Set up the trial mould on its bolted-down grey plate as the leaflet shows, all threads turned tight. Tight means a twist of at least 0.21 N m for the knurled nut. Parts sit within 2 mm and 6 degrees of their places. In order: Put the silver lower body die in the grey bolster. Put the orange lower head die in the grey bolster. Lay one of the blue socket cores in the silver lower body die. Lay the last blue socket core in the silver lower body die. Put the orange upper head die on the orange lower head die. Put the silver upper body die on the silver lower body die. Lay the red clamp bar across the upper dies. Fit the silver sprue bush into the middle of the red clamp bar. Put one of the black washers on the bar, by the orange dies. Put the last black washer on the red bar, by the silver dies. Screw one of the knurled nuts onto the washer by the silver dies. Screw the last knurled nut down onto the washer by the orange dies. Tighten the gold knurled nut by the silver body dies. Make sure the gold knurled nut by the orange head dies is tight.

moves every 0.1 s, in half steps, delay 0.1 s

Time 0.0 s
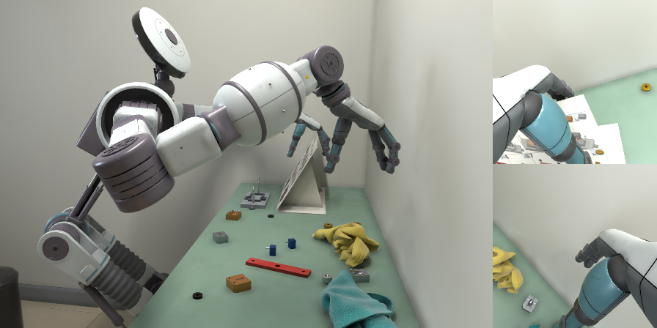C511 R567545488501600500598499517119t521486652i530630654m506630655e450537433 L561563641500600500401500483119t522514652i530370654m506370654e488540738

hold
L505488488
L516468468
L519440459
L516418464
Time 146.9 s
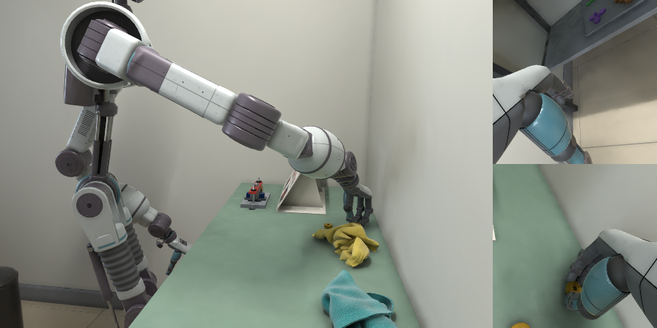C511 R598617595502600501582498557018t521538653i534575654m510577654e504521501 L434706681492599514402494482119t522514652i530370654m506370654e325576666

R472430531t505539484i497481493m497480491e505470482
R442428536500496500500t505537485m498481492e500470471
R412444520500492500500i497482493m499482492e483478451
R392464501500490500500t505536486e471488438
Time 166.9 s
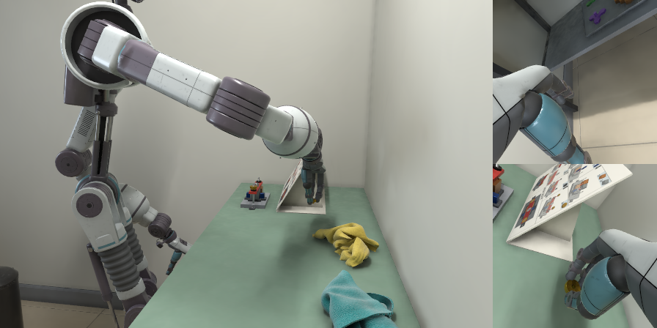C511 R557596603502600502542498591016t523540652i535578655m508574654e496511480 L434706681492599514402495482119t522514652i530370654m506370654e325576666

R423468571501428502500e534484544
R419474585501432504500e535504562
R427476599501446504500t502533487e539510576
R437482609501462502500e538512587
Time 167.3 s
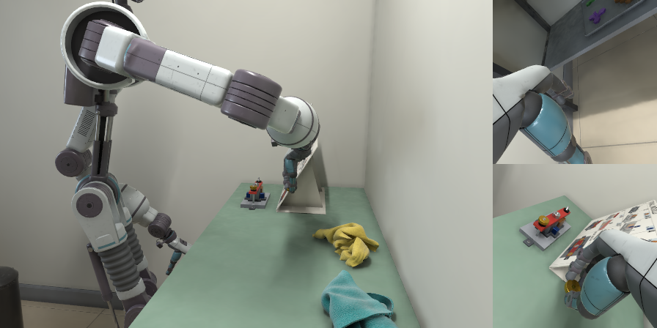C511 R541590619502600503493498600016t523540652i535578655m508574654e503507489 L434706681492599514402495482119t522514652i530370654m506370654e325576666

R445494615499478502500t501529489i495480493m500487495e538514591
R455494616501490502500t500523492i496484494m500491496e534510594
R460498616t500526491i496483494m500490496e529510596
R462498618t500524492e524510599
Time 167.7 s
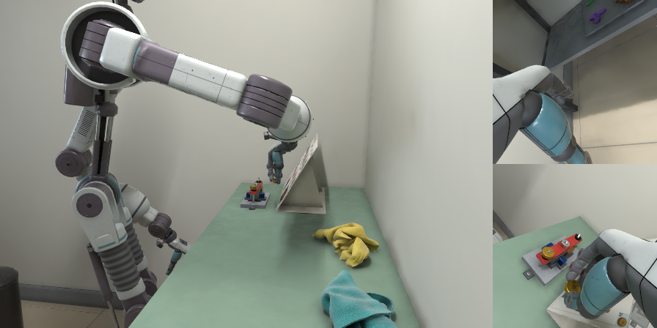C511 R530588643500600502478498598017t522539652i535578655m508574654e512509508 L434706681492599514402495482119t522514652i530370654m506370654e325576666

R462498618t501529489i496481493m500488494e520508602
R462500616t502534486i496479492m500485493e516508604
R462500618t503538484i496477491m500484492e511508605
R464498615t503540482i495475490m499483491
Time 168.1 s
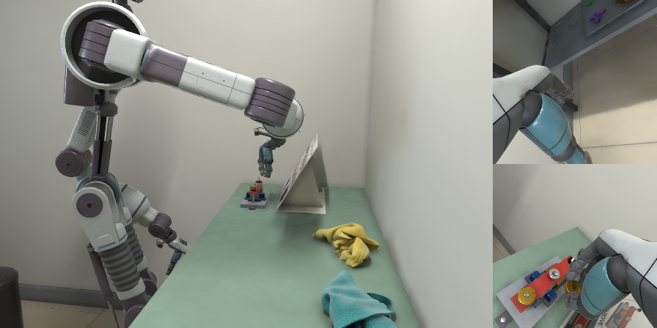C511 R522588669499600502478498598016t522539652i535578655m508574654e516511531 L434706681492599514402494482119t522514652i530370654m506370654e325576666

R465502607t503540482
R471512590
R484524551t503538483m501484492
R496530514e495512518
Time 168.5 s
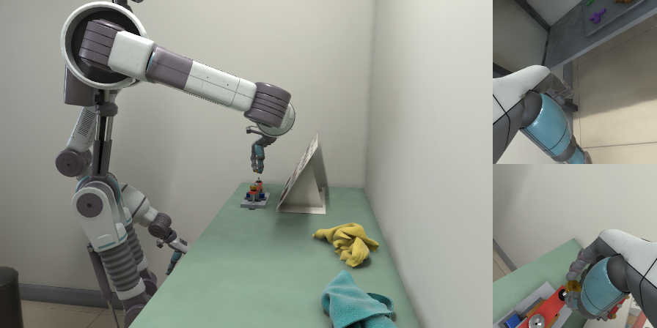C511 R515590691499600502478498598015t521540652i534578655m506573653e516514553 L434706681492599514402494482119t522514652i530370654m506370654e325576666

R501522498t503537484i496476490m501484493
Rt502534486i496477491m500486494
R499500498t501527490i497481493m500489496
Rt500523492i497483494m501491496
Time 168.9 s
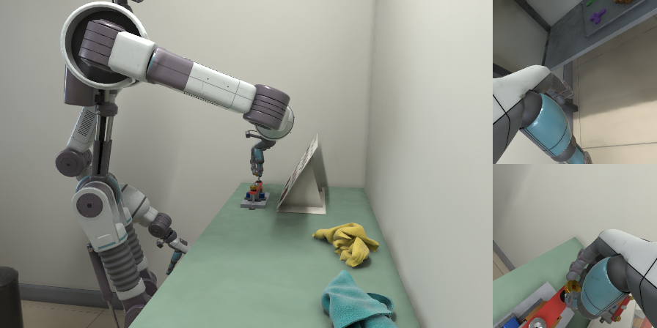C511 R515593691500600503478497598016t521539652i534578655m508574654e515516555 L434706681492599514402495482119t522514652i530370654m506370654e325576666

hold
R505502496499500502500t500522493
R509504495499500504500
R508506498t501524492
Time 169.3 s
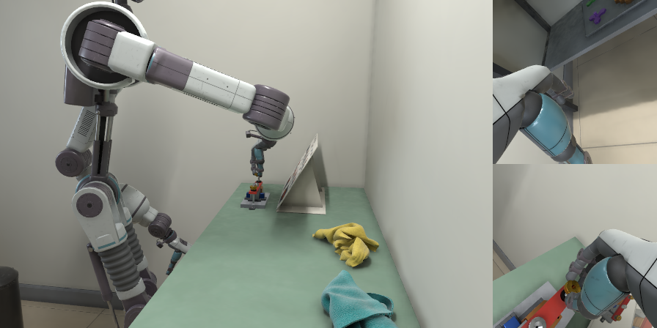C511 R515594691499600502478497598017t520538653i535577655m509574654e515516555 L434706681492599514402495482119t522514652i530370654m506370654e325576666

R504508499t502526491i496483494
R501506502t502528490i496482494m500490496
R500506500t502529489i496481493m499489495
R500506500t503534487i496479492m499487494
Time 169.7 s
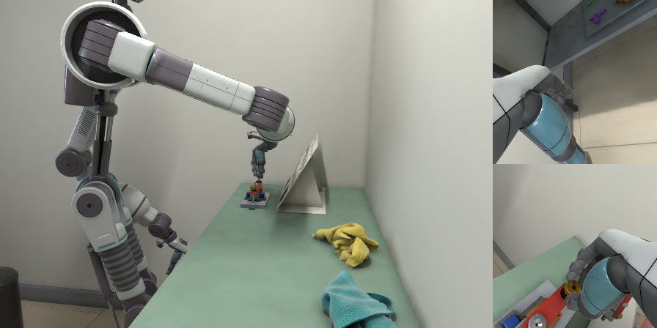C511 R516595691498600503478497598017t520539653i534577655m509574654e515517555 L434706681492599514402495482119t522514652i530370654m506370654e325576666

Rt504538484i496477491m499484493
Rt506542481i495474489m500482492
hold
R500506500t506540482i495475489m500483492
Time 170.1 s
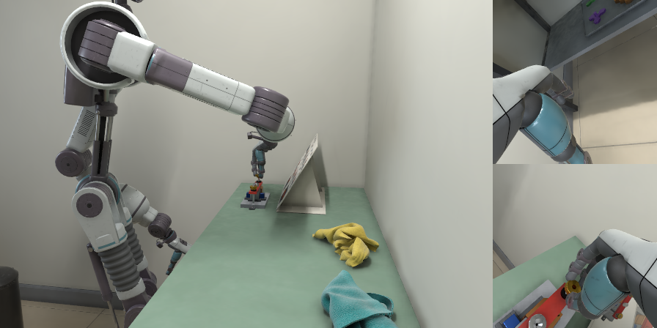C511 R516595691498600503478497598016t520539652i534577655m508574654e515517555 L434706681492599514402495482119t522514652i530370654m506370654e325576666

R500510500t505539483i496475490m499484493
R500514500t505537484i496477490m499485493
R500518500t505535485i495478491m499486494
R500522500500502500500t505534486m500487494
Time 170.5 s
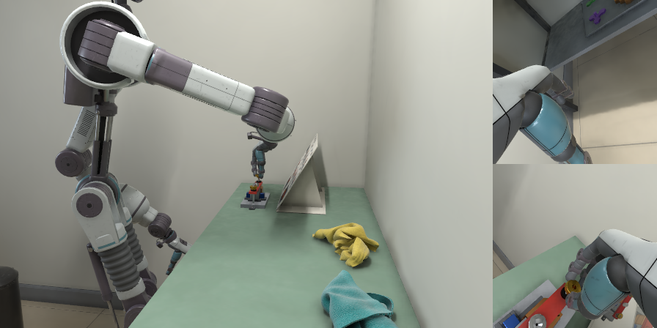C511 R516595691498600503478497598015t520539652i535576654m508573653e514517555 L434706681492599514402495482119t522514652i530370654m506370654e325576666

R500520500498512501500t506535486i496482494m500486493
R502514499498524499500t506536485i496481493m500484492
R499500496499540498500e487532477
R497502497499554498500e466578470
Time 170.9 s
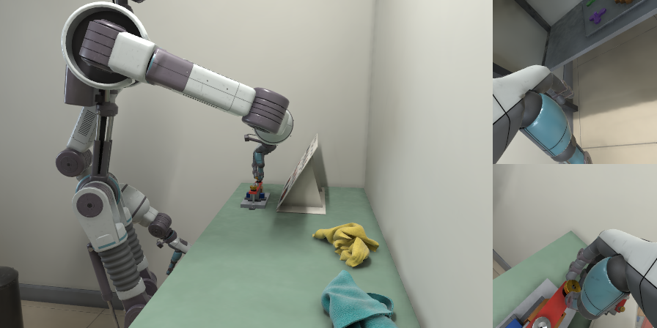C511 R516597691499600502491497600016t521539652i535578655m508573653e515518554 L434706681492599514402495482119t522514652i530370654m506370654e325576666

R499502496499564498500e461582476
R499502496499570498500
R499502498499564498500t503534485i496479492m500485493
R499502498501546498500
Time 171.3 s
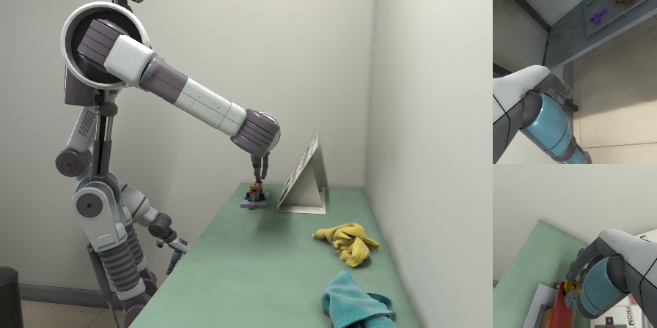C511 R515598691499600503538497593016t522540652i535578655m508573653e507534550 L434706681492599514402495482119t522514652i530370654m506370654e325576666

R499502498501528498500
Rt502533487i496480493m499486493
Rt502529489i496482494m499488494
R502502499498500501500t501525491i496484495m499489495
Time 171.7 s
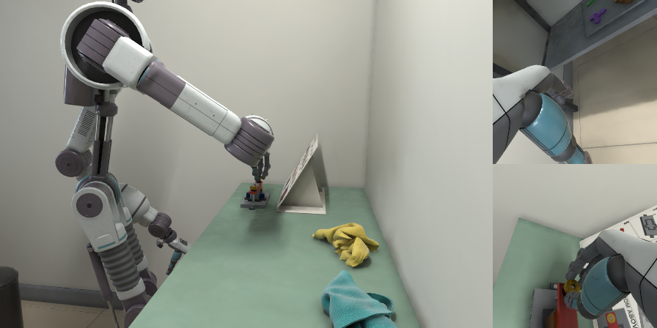C511 R515598691501600504554496584016t522540652i535578655m508573653e503540550 L434706681492599514402495482119t522514652i530370654m506370654e325576666

Rt502529489i496482494m500488494
Rt502533487i496480493m500486494
R503502503498500501500t501519494i497489497m500492497
R505502515494500500500t500502500i499499500m499499500
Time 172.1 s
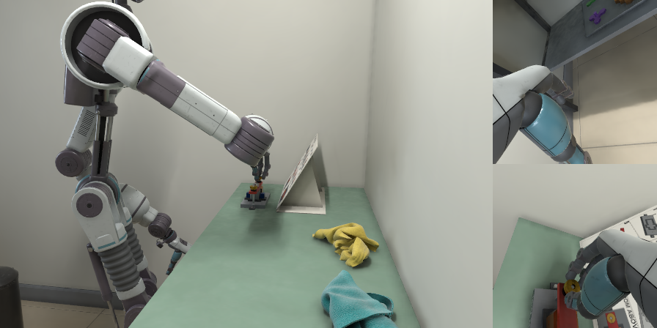C511 R515598691500600504554497584016t522539652i536578655m509573653e503540551 L434706681492599514402495482119t522514652i530370654m506370654e325576666

R504504526492500500500t500500499i500501500m499501500
R498504534t500502499i500503500
R496502541t501505499m500503500
R502502541t503509499i500503500
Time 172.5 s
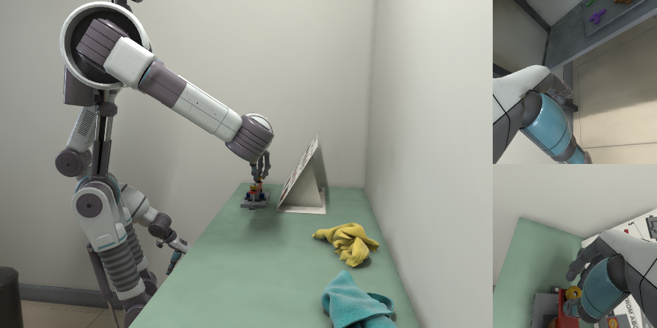C511 R515598695500600500554500584030t519526654i535579655m507573653e503539557 L434706681492599514402495482119t522514652i530370654m506370654e325576666

R513500538t502511498i500505500m500505500
R528500529t498508498i500507500m501510501e504486528
R533500519t495501498i499509500m501513501
R534500509t494495499i499508500m501512501
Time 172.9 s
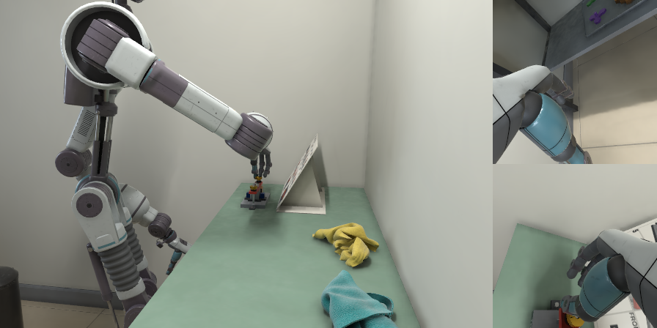C511 R518598703500600500554500584031t526532653i535585654m508582654e503538564 L434706681492599514402495482119t522514652i530370654m506370654e325576666

R530500497t494493500
R525502484t494492500i500502500
R515502475t494491501
R503502470t495490501
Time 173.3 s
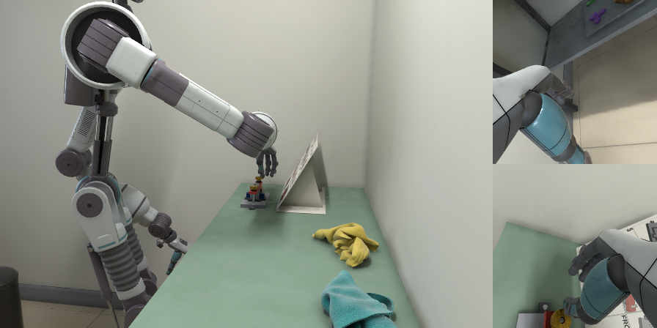C511 R524598702500600500554500584039t521532652i534592655m509591654e504536565 L434706681492599514402495482119t522514652i530370654m506370654e325576666

R493504471t497488501
R480504477t500488502
R471502486t503490501
R470500497t505494501e498502494
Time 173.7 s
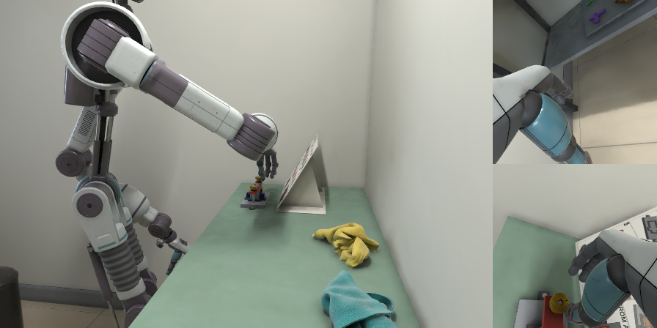C511 R522598696500600500554500584049t515522653i534592655m509591654e504537559 L434706681492599514402494482119t522514652i530370654m506370654e325576666

R469500509t507498501e498500507
R474500518t508501501
R481502527t508505501
R493500531t507509500
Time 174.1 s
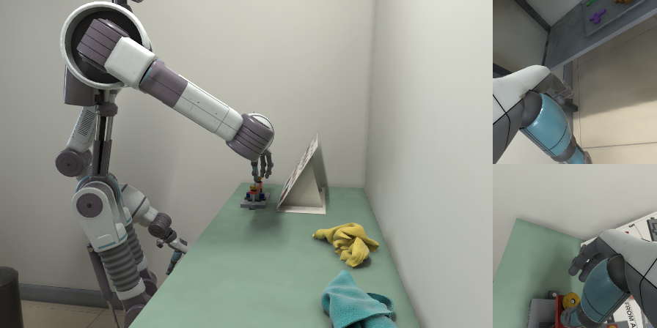C511 R517598697500600500554500584058t519513654i534592655m509591654e503538559 L434706681492599514402495482119t522514652i530370654m506370654e325576666

R505498530t504513500
R518500524t501515499
R527500515t498514499
R530500503t495510499
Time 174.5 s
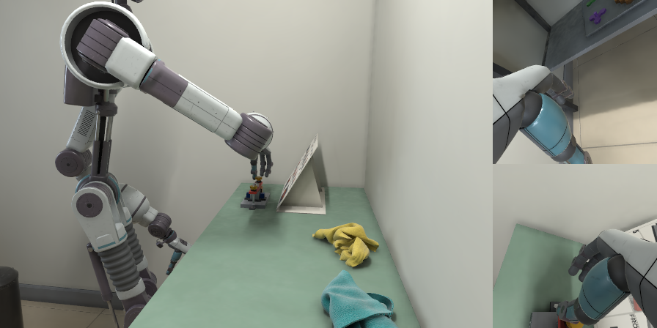C511 R518598703500600500554500584048t529523654i534592655m509591654e503538565 L434706681492599514402495482119t522514652i530370654m506370654e325576666

R529500491t493506499
R523502480t493501499
R514502477t494498500
R503502474t496495500e508496472
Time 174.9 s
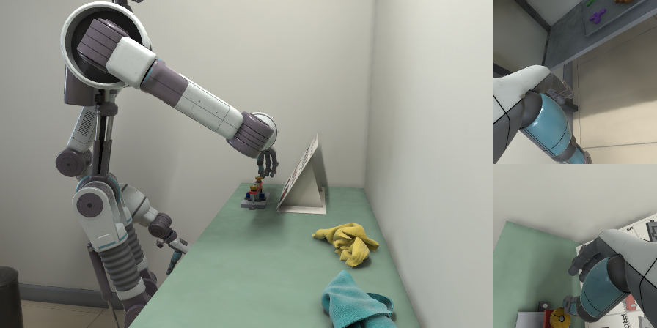C511 R524598701500600500554500584037t522534652i534592655m509591654e503537564 L434706681492599514402495482119t522514652i530370654m506370654e325576666

R492502473t497492501
R482502476t499490501
R475502485t501488502
R469502495t504488502
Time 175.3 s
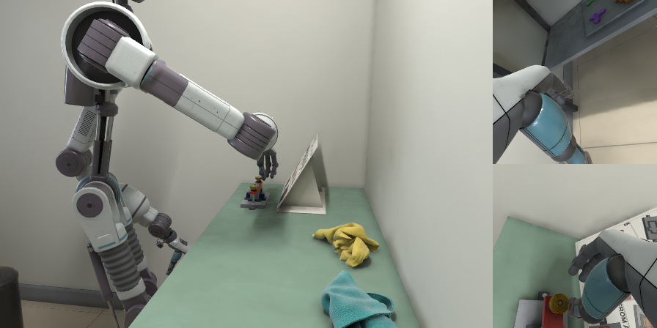C511 R523598696500600500554500584040t515531652i534592655m509591654e504537559 L434706681492599514402494482119t522514652i530370654m506370654e325576666

R465500508t507490502
R471500521t510495501
R480500529t511501501
R493500531t510507500
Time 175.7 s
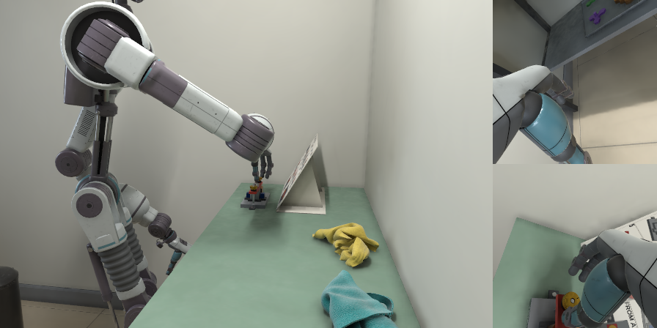C511 R517599697500600500554500584058t519513654i534592655m509591654e503539559 L434706681492599514402495482119t522514652i530370654m506370654e325576666

R507500529t506511499
R518498526t502513499
R525498515t498513499
R528500504t495510499
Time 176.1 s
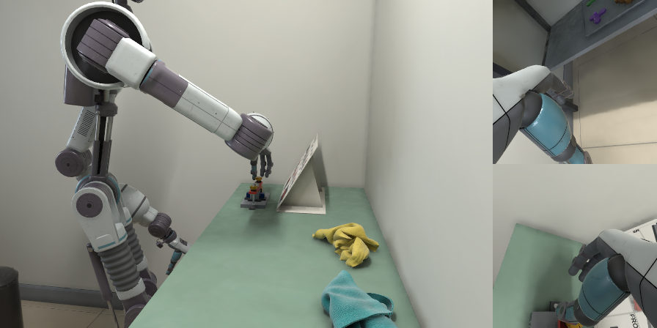C511 R518598703500600500554500584049t530522653i534592655m509591654e502538565 L434706681492599514402495482119t522514652i530370654m506370654e325576666

R529502491t492506499
R524502482t491502500e510490484
R516502476t491498500
R504502472t493494501
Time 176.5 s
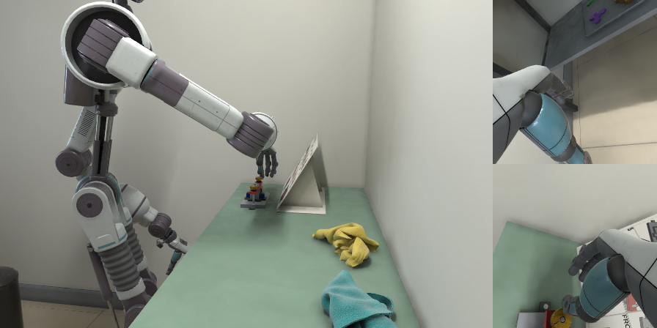C511 R524598701500600500554500584038t524533652i534592655m509591654e504537565 L434706681492599514402495482119t522514652i530370654m506370654e325576666

R498502473t495492501
Rt498490501
R495502497t500489501
Rt502491501
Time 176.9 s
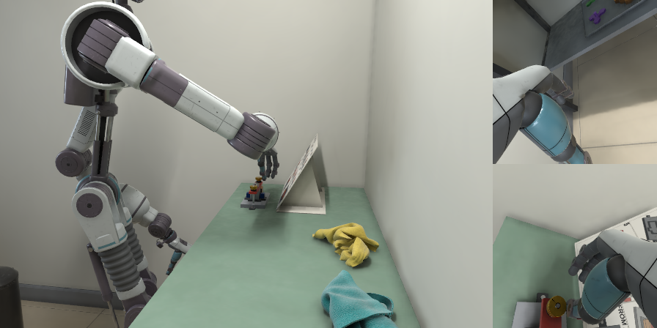C511 R524598697500600500554500584042t517529652i534592655m509591654e504537560 L434706681492599514402495482119t522514652i530370654m506370654e325576666

Rt503492501
Rt505493501
Rt506495501
R490502495t507496501
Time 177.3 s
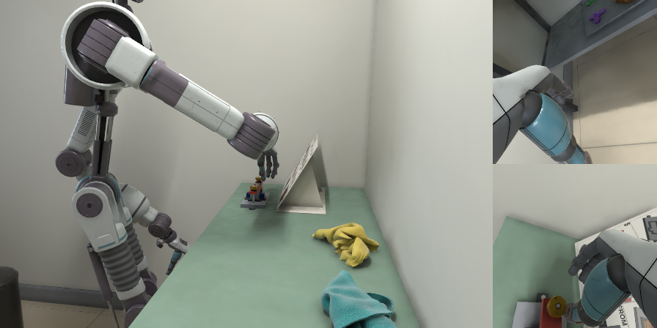C511 R524598697500600500554500584048t517523653i534592655m509591654e504537560 L434706681492599514402495482119t522514652i530370654m506370654e325576666

R480502487t507497501
R470502490t508498501
R467500502
R469500516t509502501
